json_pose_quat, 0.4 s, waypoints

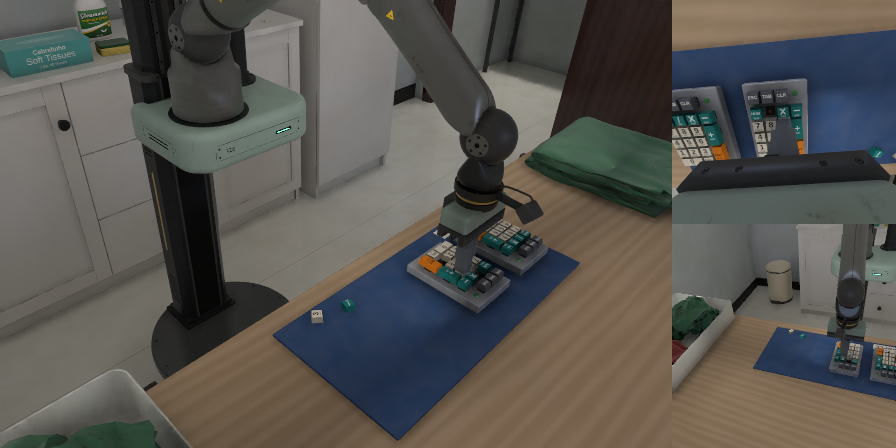R 648 59 51, 0 0 -100, 1 -100 0, 0. Base. Camera 978 -572 596, -57 59 -57, 70 71 2
{"arm": {"position": [0.648, 0.059, 0.051], "rotation": [0.000, -1.000, -0.004, -0.002], "gripper": 0.000}, "base": [0.000, 0.000, 0.000]}

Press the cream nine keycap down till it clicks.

{"arm": {"position": [0.639, 0.039, 0.063], "rotation": [0.001, -1.000, 0.025, 0.006], "gripper": 0.015}}
